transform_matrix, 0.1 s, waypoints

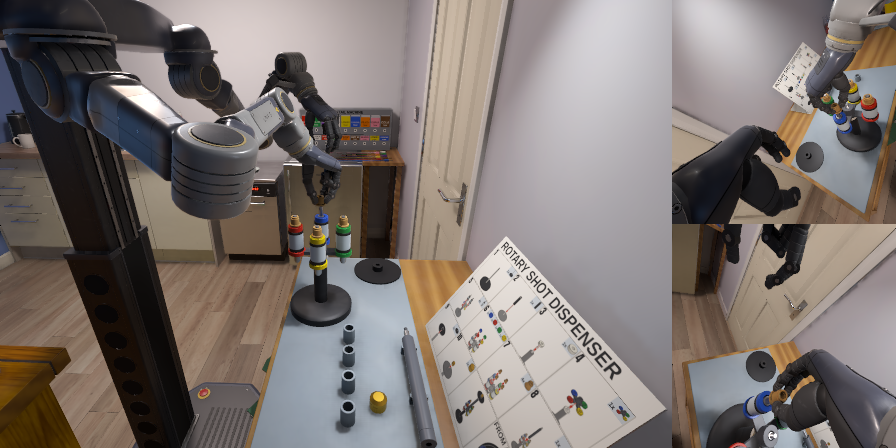R 422 22 289, 0 0 -100, 80 59 0, 9, tips 14 31 124, 25 55 125, 6 56 125, -10 43 56, -22 42 51. L 411 202 373, 0 0 -100, -83 56 0, 44, tips 15 -17 124, 24 -76 125, 6 -76 125, -10 -40 66, -22 -39 59. Base. Camera 485 -735 565, -3 91 -42, 100 4 0
right matrix: -0.594 0.804 0.002 0.422 0.804 0.594 0.004 0.022 0.002 0.004 -1.000 0.289; gripper: 0.009; thumb: 0.014 0.031 0.124; index: 0.025 0.055 0.125; middle: 0.006 0.056 0.125; ring: -0.010 0.043 0.056; little: -0.022 0.042 0.051
left matrix: -0.565 -0.825 0.004 0.411 -0.825 0.565 -0.002 0.202 -0.001 -0.005 -1.000 0.373; gripper: 0.044; thumb: 0.015 -0.017 0.124; index: 0.024 -0.076 0.125; middle: 0.006 -0.076 0.125; ring: -0.010 -0.040 0.066; little: -0.022 -0.039 0.059
base: 0.000 0.000 0.000

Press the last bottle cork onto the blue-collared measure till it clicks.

right matrix: -0.594 0.804 0.031 0.423 0.804 0.594 0.011 0.023 -0.009 0.032 -0.999 0.283; gripper: 0.000; thumb: 0.016 0.047 0.119; index: 0.023 0.049 0.123; middle: 0.005 0.047 0.121; ring: -0.010 0.042 0.056; little: -0.021 0.042 0.051
left matrix: -0.572 -0.820 0.002 0.411 -0.820 0.572 -0.006 0.203 0.004 -0.005 -1.000 0.373; little: -0.021 -0.039 0.058
